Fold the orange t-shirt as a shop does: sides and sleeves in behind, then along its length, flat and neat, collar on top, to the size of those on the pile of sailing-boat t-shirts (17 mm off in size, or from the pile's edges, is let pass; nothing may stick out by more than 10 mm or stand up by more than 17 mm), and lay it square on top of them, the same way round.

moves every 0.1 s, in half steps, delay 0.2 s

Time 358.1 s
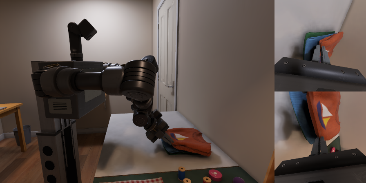C511 R539600427571569513570428504004e499514364 L537600460571570494571429503006e516505491

hold
L498500500
R498500500500500498500 L498502500498500498500
R496502499501502496500 L496502499
R494506501 L494504501500500498500
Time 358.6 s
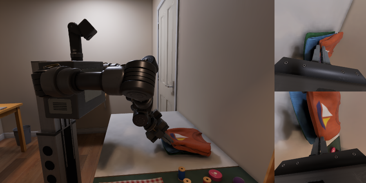C511 R539600427571569513569428504004e499514364 L537600461571570493570429504006e516505491

R492506501500500498500 L490506501500500498500
R490508501500498498500 L488508500500500498500e489504474
R490508501 L488508500501500496500e486500468
R490508501500498498500 L490506501501498496500e482498464
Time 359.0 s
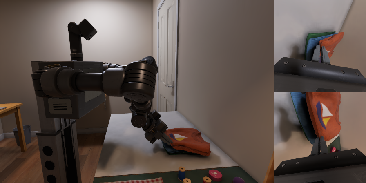C511 R537601427572568513568427503004e499516365 L536602461572569493569428504006e515506488

R490506501501500496500 L490506501e482498465
R490508501501500496500 L490506501500498498500
R490506501 L488508500
R490506501500498498500 L488508500500500498500
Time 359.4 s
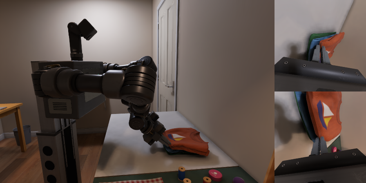C511 R535603427573566514567426503004e499518364 L534603461574567494567426504006e512506481

R492504501501498496500 L490504501501500496500
R494504501 L492504501
R496502499
L498502500
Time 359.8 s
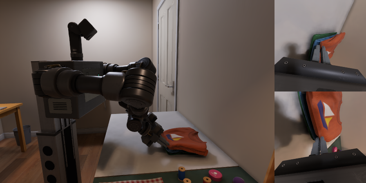C511 R534604427574565515565424504004e498520364 L532604461575566494566425504006e510509478

hold
R498500500
R498500500 L498500500
hold
